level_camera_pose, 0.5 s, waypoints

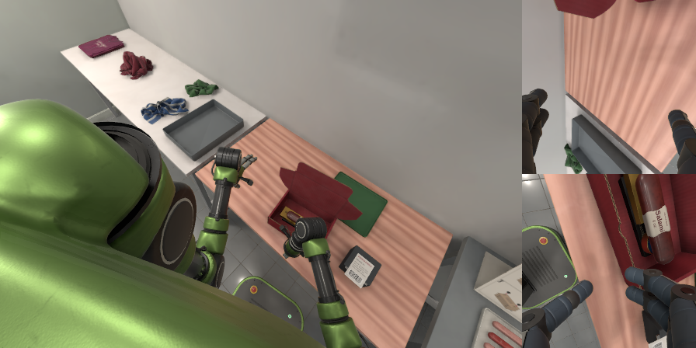R 149 861 214, 20 96 22, 74 -29 60, 35, tips 0 -26 145, 12 26 147, -12 25 147. L -66 753 504, 31 75 59, -46 66 -60, 126, tips 0 75 145, 12 -74 147, -12 -74 147. Base. Camera 1005, 0 84 55, 100 -1 0
R537715303520596522574471560035t500500500i500500500m500500500 L483688376531575559454566440126t500500500i500500500m500500500 B500500500

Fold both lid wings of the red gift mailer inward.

R539716304519596522574471560034i500499500 L485689377530575559454566440126 B498502496
